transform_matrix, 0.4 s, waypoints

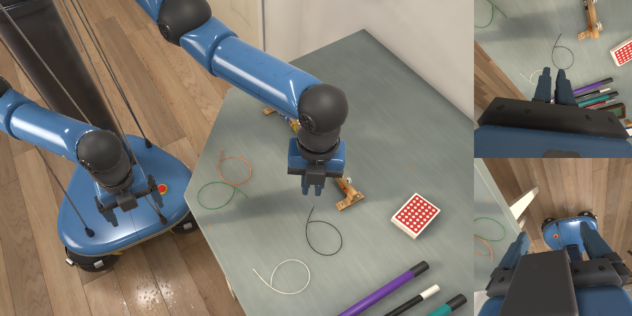R 515 99 887, 0 0 -100, 0 -100 0, 94. L 677 438 979, 1 -1 -100, 52 85 0, 13. Camera 1013 194 1676, -55 17 -82, 40 91 -8
right matrix: 1.000 0.000 -0.001 0.515 0.000 -1.000 0.000 0.099 -0.001 0.000 -1.000 0.887; gripper: 0.094
left matrix: -0.854 0.521 0.010 0.677 0.521 0.854 -0.008 0.438 -0.012 -0.002 -1.000 0.979; gripper: 0.013

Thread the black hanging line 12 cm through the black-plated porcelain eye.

right matrix: 1.000 0.000 0.000 0.515 0.000 -1.000 0.000 0.100 0.000 0.000 -1.000 0.856
left matrix: -0.852 0.523 0.014 0.678 0.523 0.852 -0.008 0.439 -0.016 0.000 -1.000 0.949
